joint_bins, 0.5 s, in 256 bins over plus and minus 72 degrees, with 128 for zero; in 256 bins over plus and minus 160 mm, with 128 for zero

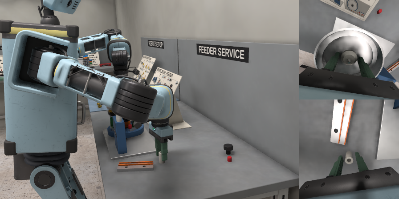R joints 77 50 -96 115 -111 77 -121, 360 -226 31, -1 0 -100, -15 99 0, 37. L joints 109 32 -108 132 90 -75 -72, 281 107 169, -1 0 -100, 15 -99 0, 58. Torso joints 516. Base. Camera 101 -1165 494, 23 94 -24, 97 -25 -6

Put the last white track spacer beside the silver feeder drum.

128 128 128 128 128 128 128 1 128 128 128 128 128 128 128 134 128 128 128 128
